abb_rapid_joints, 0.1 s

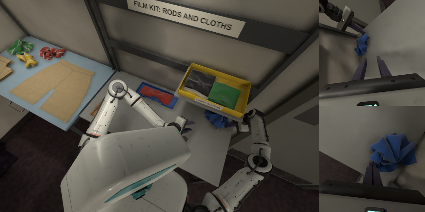R joints 89 34 -113 41 120 -71 -113, 623 -338 15, 6 22 -97, 91 40 14, 2. L joints 105 9 -115 116 -140 56 32, 467 -103 119, 61 -42 -67, -74 0 -67, 39. Torso joints 327. Base. Camera 79 -79 973, 44 22 -87, 44 -90 -1
T_ROB_R: MoveAbsJ [89.3,34.1,-112.5,41.1,120.3,-70.9,-113.5], vmax, fine, tool0;
T_ROB_R: g_MoveTo 1.8;
T_ROB_L: MoveAbsJ [105.5,9.3,-115.0,116.3,-140.4,56.4,32.2], vmax, fine, tool0;
T_ROB_L: g_MoveTo 38.6;
Set_torso [326.9];
Set_base [0.0,0.0,0.0];

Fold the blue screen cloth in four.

T_ROB_R: MoveAbsJ [90.2,35.9,-112.5,44.0,120.0,-70.1,-111.6], vmax, fine, tool0;
T_ROB_R: g_MoveTo 0.0;
T_ROB_L: MoveAbsJ [105.5,9.3,-115.0,116.4,-140.4,56.5,32.3], vmax, fine, tool0;
Set_base [-0.1,0.0,0.0];
